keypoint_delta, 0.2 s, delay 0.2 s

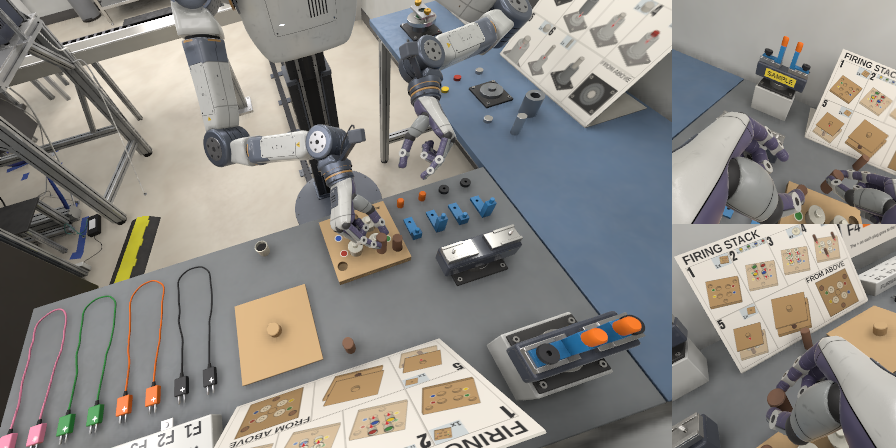R 16 545 306, 69 62 -39, -49 0 -87, 9, tips 15 28 124, 16 61 125, 7 44 67, -10 41 59, -22 40 54. L 97 470 421, -53 59 -61, -75 0 66, 21, tips 15 -22 124, 15 -72 126, 6 -43 74, -10 -40 66, -22 -39 59. Base. Camera 665, -11 84 53, 99 13 0

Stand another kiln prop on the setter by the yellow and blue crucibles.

R458494595491500484498500500t501507498i501493499m500500500r500500500l500500500 L500500500496500503503500497t500500500i500500500m500500500r500500500l500499500 B500500500
